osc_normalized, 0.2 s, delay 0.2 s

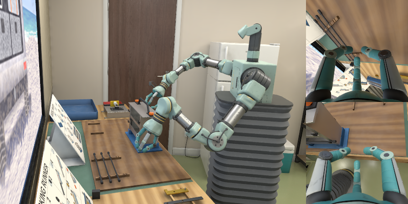R 621 -216 165, 50 50 -71, 6 -84 -54, 38, tips 0 -27 146, 23 14 146, -24 14 146. L 582 393 103, 46 21 -86, -78 -37 -50, 25, tips 0 20 147, 18 -10 146, -18 -10 147. Base. Camera 418 1550 611, 10 -97 -23, -99 -11 4

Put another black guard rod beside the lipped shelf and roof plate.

[0.000, 0.000, 0.000, 0.000, 0.000, 0.000, 0.46, 0.000, 0.000, 0.000, 0.000, 0.000, 0.000, 0.000, 0.000, 0.000, 0.225, 0.074, -0.036, -0.026, 0.038, 0.002, 0.65, 0.000, 0.000, 0.000, 0.000, 0.000, 0.000, 0.000, 0.000, 0.000, 0.000, 0.000, 0.000]
